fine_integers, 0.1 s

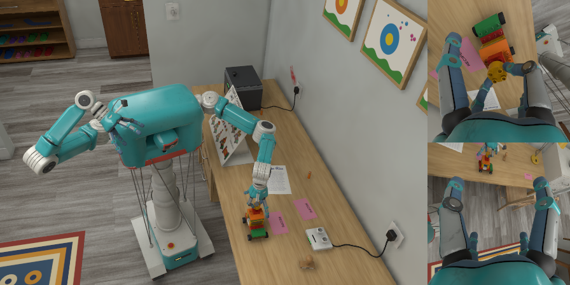R 315 -182 533, 51 55 -67, 62 -77 -16, 126, tips 0 -73 123, 72 0 123, 0 72 123, -72 0 123. L 556 269 166, 1 -2 -100, 14 -99 2, 24, tips 0 18 121, 76 0 122, 0 -20 122, -80 0 120. Base. Camera 1360 -333 1412, -67 32 -67, 43 90 1
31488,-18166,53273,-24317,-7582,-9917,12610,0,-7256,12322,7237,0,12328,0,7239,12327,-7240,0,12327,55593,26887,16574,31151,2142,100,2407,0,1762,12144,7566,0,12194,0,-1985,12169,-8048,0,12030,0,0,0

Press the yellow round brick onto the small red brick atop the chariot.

31508,-18169,53267,-24315,-7583,-9926,12610,0,-7253,12323,7235,0,12329,0,7235,12329,-7235,0,12329,55579,26865,15923,31157,2135,100,947,0,-1233,9888,7557,0,12201,0,2122,8574,-8441,0,11719,-8,0,0
